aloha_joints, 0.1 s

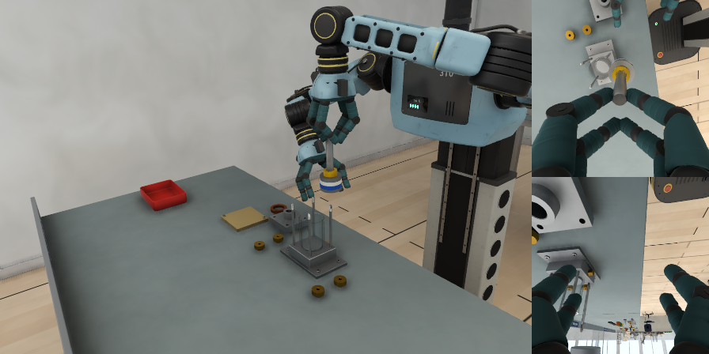R joints 36 59 -46 127 -97 68 61, 393 -105 105, 8 57 -82, -99 14 0, 93, tips 19 -55 131, 19 55 131, -19 55 131, -19 -54 131. L joints 105 14 -83 79 -77 103 -128, 474 15 291, -1 0 -100, -96 27 1, 10, tips 18 12 131, 19 -14 131, -19 -5 128, -19 6 128. Torso joints 715. Base. Camera 1025 622 530, -49 -79 -37, -83 55 -6
[1.831, 0.250, -1.444, 1.379, -1.346, 1.803, -2.240, 0.09, 0.018, 0.012, 0.131, 0.019, -0.014, 0.131, -0.019, -0.005, 0.128, -0.019, 0.006, 0.128, 0.622, 1.036, -0.806, 2.211, -1.701, 1.192, 1.072, 0.84, 0.019, -0.055, 0.131, 0.019, 0.055, 0.131, -0.019, 0.055, 0.131, -0.019, -0.054, 0.131, 0.715, 0.000, 0.000, 0.000]

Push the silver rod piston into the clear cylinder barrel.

[1.819, 0.152, -1.476, 1.122, -1.403, 1.791, -2.411, 0.00, 0.018, -0.003, 0.123, 0.019, 0.009, 0.119, -0.019, 0.008, 0.121, -0.019, -0.007, 0.121, 0.621, 1.038, -0.806, 2.214, -1.701, 1.190, 1.073, 0.84, 0.019, -0.055, 0.131, 0.019, 0.055, 0.132, -0.019, 0.055, 0.131, -0.019, -0.055, 0.131, 0.715, 0.000, 0.000, 0.000]
